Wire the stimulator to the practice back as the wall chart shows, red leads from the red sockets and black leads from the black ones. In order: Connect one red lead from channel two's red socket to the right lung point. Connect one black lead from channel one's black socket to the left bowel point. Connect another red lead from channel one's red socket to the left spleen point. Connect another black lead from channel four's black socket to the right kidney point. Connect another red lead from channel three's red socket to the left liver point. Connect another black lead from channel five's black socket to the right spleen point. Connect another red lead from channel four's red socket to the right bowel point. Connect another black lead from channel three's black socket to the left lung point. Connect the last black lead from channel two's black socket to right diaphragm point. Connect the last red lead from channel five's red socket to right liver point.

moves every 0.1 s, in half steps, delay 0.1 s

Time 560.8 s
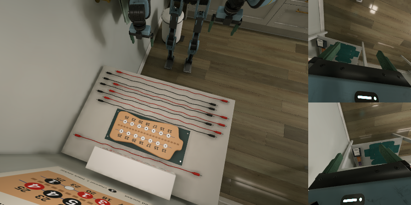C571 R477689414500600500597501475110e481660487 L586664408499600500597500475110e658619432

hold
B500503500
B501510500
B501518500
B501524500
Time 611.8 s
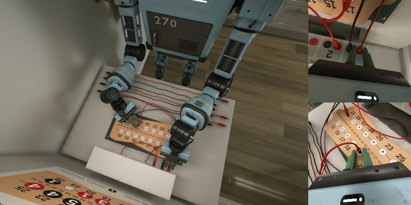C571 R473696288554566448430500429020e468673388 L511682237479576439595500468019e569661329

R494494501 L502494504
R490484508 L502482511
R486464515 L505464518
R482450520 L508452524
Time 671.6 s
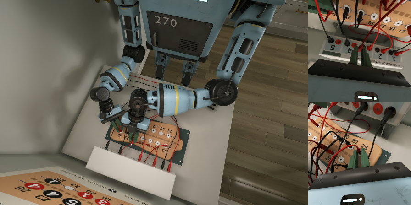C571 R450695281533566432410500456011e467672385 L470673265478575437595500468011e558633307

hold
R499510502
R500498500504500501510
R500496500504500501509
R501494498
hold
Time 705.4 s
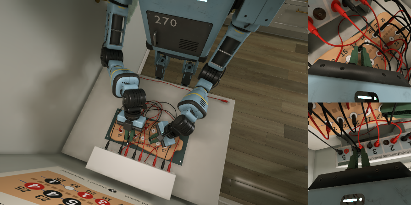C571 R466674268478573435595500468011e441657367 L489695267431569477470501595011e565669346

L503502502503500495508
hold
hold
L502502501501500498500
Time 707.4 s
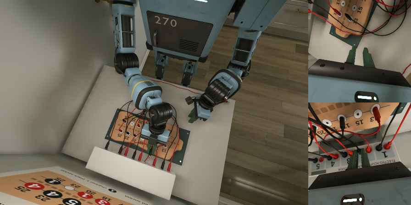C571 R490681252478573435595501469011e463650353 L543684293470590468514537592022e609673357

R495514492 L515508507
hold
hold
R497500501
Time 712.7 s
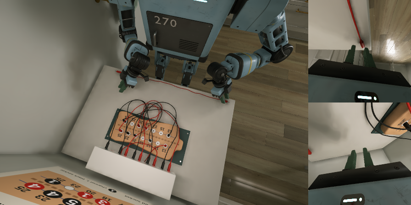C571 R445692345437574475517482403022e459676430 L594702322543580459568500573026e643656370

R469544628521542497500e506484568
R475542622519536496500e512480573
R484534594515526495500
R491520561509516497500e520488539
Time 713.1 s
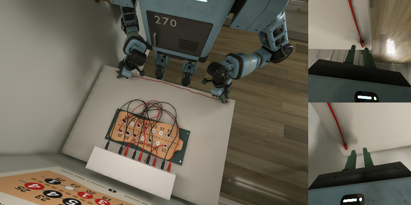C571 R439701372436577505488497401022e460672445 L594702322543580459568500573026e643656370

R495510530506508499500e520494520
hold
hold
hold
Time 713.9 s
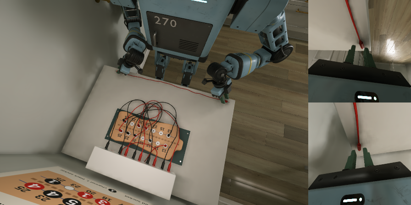C571 R437705377438577511483500401022e464671447 L595704322544580459568500573026e643656370

R498522499 L501520503
R500514500 L500512500
R500506500 L500506500
hold
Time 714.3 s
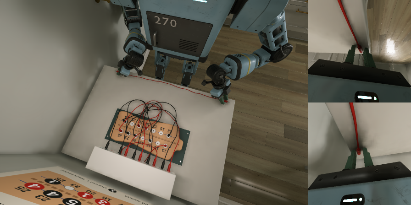C571 R437708377437577511483500402022e465671447 L595707322544580459568500573025e643657371

hold
R500506500500498500478 L500506500502500501474
hold
R500506500501500498500
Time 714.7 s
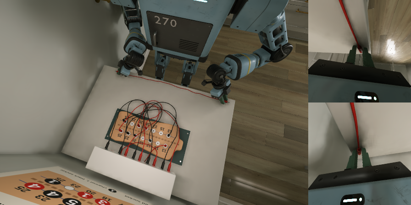C571 R437708377437577510483500401011e465671448 L595707322543580459568501573011e643657371

hold
R500502500 L502502501
R498496499 L502494501
R498484484500494500500e504504491 L488482492498496503500
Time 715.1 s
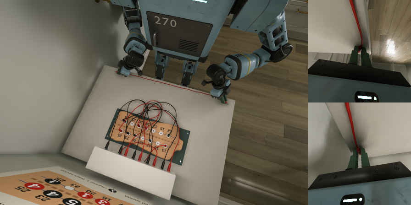C571 R437707377437577511483500401011e465671447 L595707322544580460568500573011e643657371

R498468458500484500500e500510474 L468470477487490513500
R498462427500474500500e498518451 L441466459478484524500
R498464396500464500500e516522432 L414466442470478535500
R500466376500456500500e532522421 L399468432467474543500
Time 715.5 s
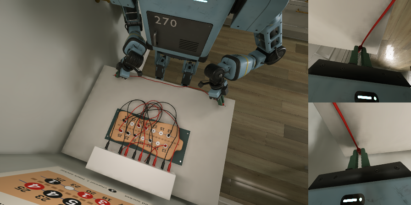C571 R436700362436577499502500400011e466675437 L582700314535581452557522579011e634663370

R501464367500452500500e509516413 L395466427464476548500e427542488
R502466368500452500500e476512413 L394466431466480552500e433532490
R502466368500452500500e460506412 L392464435470484557500e438528493
R506466370498450499500e458500411 L392464435475488560500e444522495
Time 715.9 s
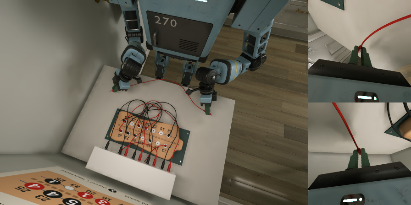C571 R437692332441577476538501407011e464678417 L559692299513576437527559576011e618672367

R510464371498450499500e460494412 L394464438480494563500e449518493
R514464368498450499500e463486409 L394462443486496565500e452514493
R520464370501450498500e466480409 L395464448491498566500e452512490
R526462372499448497500e468472410 L394460450497502567500e451508487
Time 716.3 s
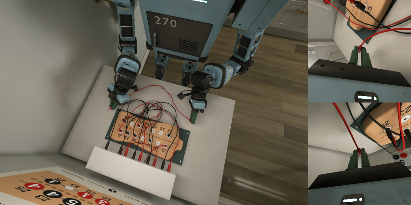C571 R440684303454577456569501428011e456675396 L536683286481567428491572569011e606675365

R531464375499446497500 L391464455505504565500e448508481
R533466380498448499500 L389464459513506564500e440504471
R531478389500454500500 L385468464523506560500e413504479
R524496408498464499500 L380472467532506554500e395498475
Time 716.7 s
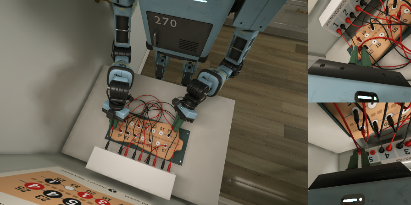C571 R446677277473577442591501459011e450667378 L511675276449557436463553576011e591676360

R510522430499478497500 L374478473542506546500e392486456
R498536451 L380486479548504536500e399474446
R494534470498498499500 L391498484550504526500e405466448
R495526485 L416518490541502515500e429470463
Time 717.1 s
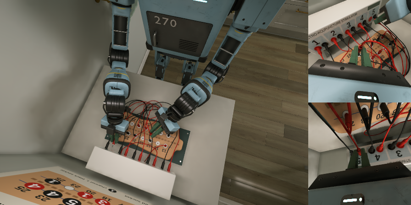C571 R447682265480577440595500469011e450663371 L485672271431558457455512589011e568671350

R498514496500500500500 L450544496524500506500
R500502500 L480560501512500503500
L496568502
L502558501
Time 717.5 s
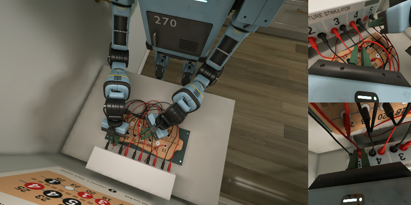C571 R447684264480577439595500469011e450663371 L478684270429560465455500589011e563670349

L503540499
L500524500
L500512500
hold
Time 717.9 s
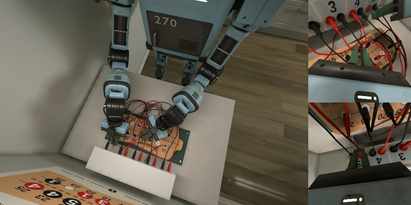C571 R447684264480577439595500469011e450663371 L478689270429560464455500589011e564670350

hold
R499498497 L503502499
R499496494 L506504499499500502500
R497496491501500498500 L504510498
R496500488 L501514498
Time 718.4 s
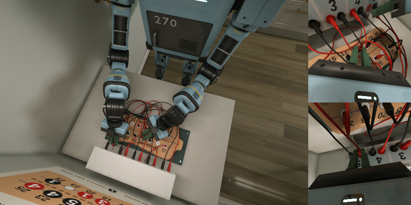C571 R446683263480577440595500468011e450662370 L479690270428560464455500589011e565671351

R495500485 L498516499
R495502485 L498518499
R498500489 L501516498
hold
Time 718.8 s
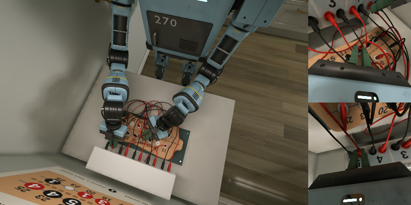C571 R446683261480578440595500468011e450660368 L479692270428559463455500589011e565671351

hold
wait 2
R499500494 L501510498
R496500488 L503518499
R493498481 L503522499
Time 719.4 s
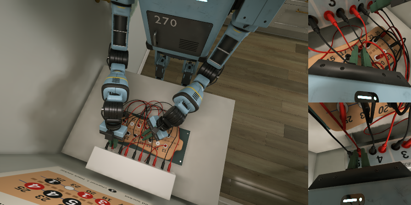C571 R445683260480578440595500468011e450660367 L479693270428559463455500589011e565671351

R494498480499500502500 L503524499503500495500
R493498478496500502500 L503528499507500493500
L503528499507502493500
R495498482494500501500 L503528499505502492500
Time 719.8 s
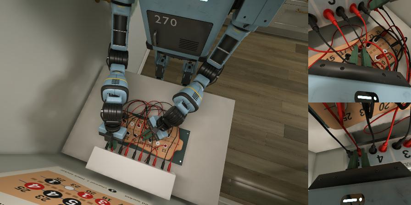C571 R445683259480578441595500468011e450659366 L479693270428559464455500589011e565671351

R495498482 L503530499504500493500
R493496481497500501500
L503526499504500498500
R494496480 L504526501
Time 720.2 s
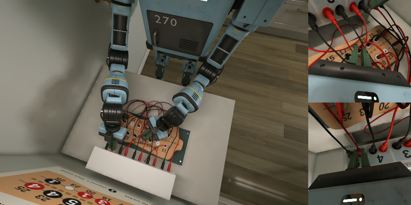C571 R445684259480579441595500468011e450659365 L479694270428559463455500589011e565671351

hold
L503526499
hold
hold
R497498493 L501514498
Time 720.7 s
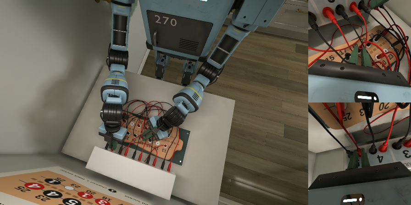C571 R445684259480579442595500468011e450659365 L479694270428558463455501589011e565671351

R501498506496498502510 L501504498506500494510
R503498507497498501509 L501502498503500495508
R503498507
R502500504
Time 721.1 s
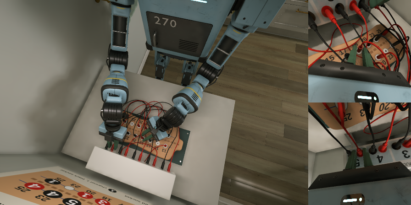C571 R445683260481577440595500469020e450660367 L479694270429561464455500589018e564671351

R502502501 L502500497
R502496504 L506496499
R503484509 L512486503
R505466515 L519468508
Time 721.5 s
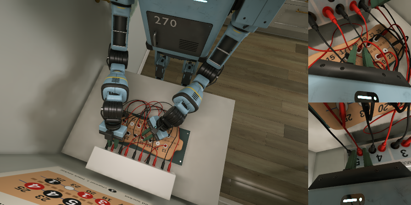C571 R446681261481577440595500469020e450661368 L480693271429561464455500589018e565671352

R507452522 L523452508
R511444534 L525440509
R516444549 L528434509e515502495
R522450572 L544430509e524504492
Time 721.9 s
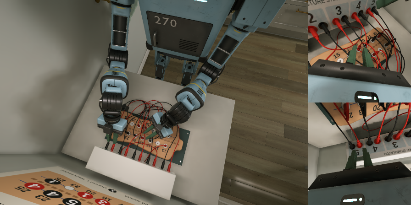C571 R448669269481577439595500469020e449662370 L485680273429561464455500589019e567672352

R530460593502502501540 L562426512502500501540
R534474601 L579430514502500501540e516508508
R533484593 L584438514500500500533e512506510
R521494566 L567458510e517504504
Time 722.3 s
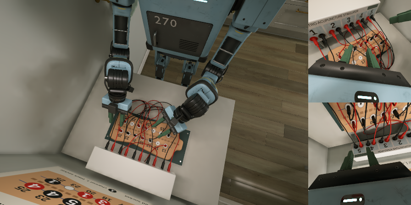C571 R455662289480577440595500468054e450668380 L502665276429561464455500589056e572673353

R510498535 L543474504
R506504513 L519490500
L504498501
R500500500
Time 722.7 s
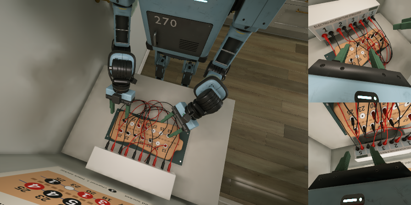C571 R457662294480577440595500468060e450669383 L507661276429561464455500589060e574674353

hold
L500502500
hold
hold
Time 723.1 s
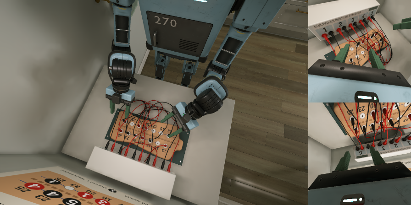C571 R456662294480578440595500468060e450669383 L507661277429561464455500589060e574674353

hold
hold
hold
hold
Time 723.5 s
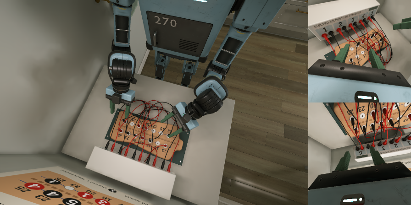C571 R456662294480578440595500468060e450669383 L507661277429561464455500589060e574674353

done
